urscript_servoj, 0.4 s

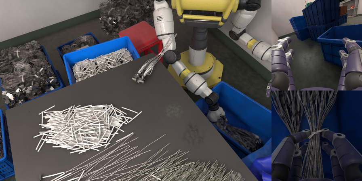R joints 48 -14 -74 43 33 -48 100, 720 277 53, 27 32 -91, 77 -64 0, 0, tips 29 -17 232, 29 3 232, -29 7 234, -29 -12 234. L joints -22 -4 51 111 104 -47 -11, 465 716 354, 100 3 -7, 2 -97 -23, 202, tips 29 117 235, 29 -117 234, -29 -117 234, -29 117 234. Torso joints 266. Camera 1919 19 1966, -60 -23 -77, -25 96 -9
servoj([0.8346, -0.2499, -1.2913, 0.7425, 0.5783, -0.8456, 1.7454]) # right
rq_move(255) # right
set_thumb([0.029, -0.017, 0.232]) # right
set_index([0.029, 0.003, 0.232]) # right
set_middle([-0.029, 0.007, 0.234]) # right
set_ring([-0.029, -0.012, 0.234]) # right
servoj([-0.3784, -0.0780, 0.8888, 1.9343, 1.8171, -0.8178, -0.1895]) # left
rq_move(0) # left
set_thumb([0.029, 0.117, 0.235]) # left
set_index([0.029, -0.117, 0.234]) # left
set_middle([-0.029, -0.117, 0.234]) # left
set_ring([-0.029, 0.117, 0.234]) # left
set_torso([0.266])

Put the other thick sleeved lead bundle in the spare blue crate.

servoj([0.8358, -0.2026, -1.2797, 0.8915, 0.5444, -0.9318, 1.8022]) # right
rq_move(141) # right
set_thumb([0.029, -0.055, 0.234]) # right
set_index([0.029, 0.061, 0.234]) # right
set_middle([-0.029, 0.055, 0.235]) # right
set_ring([-0.029, -0.055, 0.234]) # right
servoj([-0.3775, -0.0784, 0.8894, 1.9323, 1.8182, -0.8189, -0.1921]) # left
